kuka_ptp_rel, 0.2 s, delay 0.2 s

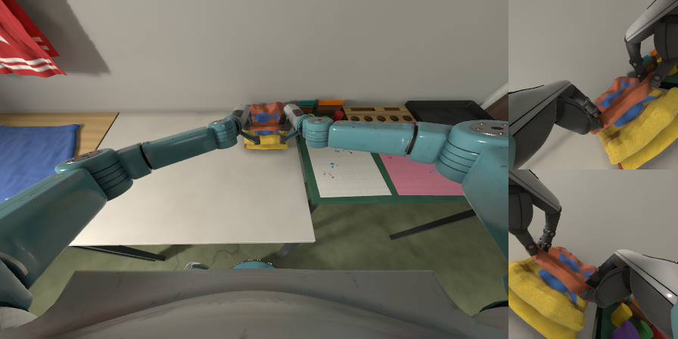R joints 80 34 -101 90 3 -42 100, 640 -108 887, 40 21 -89, 90 10 43, 3, tips 16 31 125, 21 49 125, 7 50 125. L joints 64 20 -79 84 1 -51 82, 639 20 887, 41 -20 -89, -90 9 -43, 3, tips 14 -36 125, 21 -52 126, 3 -54 126. Torso joints 304. Base. Head 0 57. Camera 139 0 1346, 54 0 -84, 0 -100 0

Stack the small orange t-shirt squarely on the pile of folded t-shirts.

R: GRIP(0.0)
L: PTP_REL {A1 -0.01, A2 -0.10, A3 0.00, A4 -0.18, A5 -0.01, A6 0.08, A7 -0.01}
L: GRIP(0.0)
